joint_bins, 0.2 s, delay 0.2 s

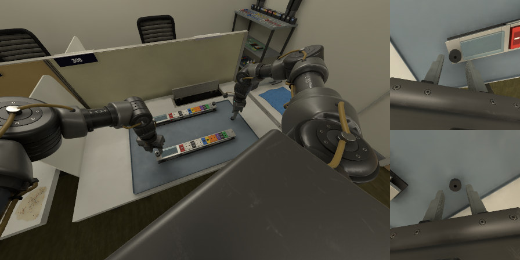R joints 90 66 -125 76 -56 8 -126, 448 -613 60, 0 0 -100, 75 -66 0, 42. L joints 93 -15 -120 76 -61 10 139, 481 -69 95, 0 0 -100, -69 -72 0, 42. Torso joints 740. Base. Head -36 53. Camera 110 -43 687, 49 -36 -80, -59 -81 0

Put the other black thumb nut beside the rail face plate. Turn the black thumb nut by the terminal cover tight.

119 126 128 125 138 126 128 97 120 128 129 123 127 120 123 97 127 128 128 128 128 128
